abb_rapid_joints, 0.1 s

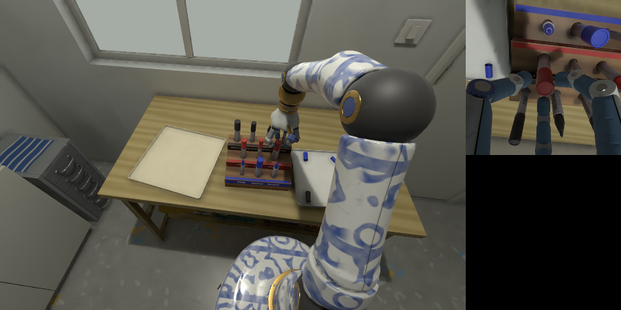R joints 2 27 12 95 -6 59 -57, 531 64 188, -1 0 -100, 35 94 0, 33, tips 0 -25 147, 21 12 146, -21 13 147. Torso joints 534. Base. Camera 14 161 751, 61 8 -79, 13 -99 0
MoveAbsJ [1.6,26.9,12.2,95.4,-6.1,58.7,-56.8], vmax, fine, tool0;
g_MoveTo 33.2;
Set_thumb [0.0,-24.5,146.7];
Set_index [20.8,12.5,146.4];
Set_middle [-21.4,12.9,147.0];
Set_torso [534.2];
Set_base [0.0,0.0,0.0];

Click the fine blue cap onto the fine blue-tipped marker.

MoveAbsJ [1.8,25.6,12.3,93.8,-5.7,61.7,-56.8], vmax, fine, tool0;
Set_thumb [0.0,-24.6,146.7];
Set_index [21.1,12.7,146.4];
Set_middle [-21.6,12.8,147.0];
Set_base [0.0,-0.2,0.0];
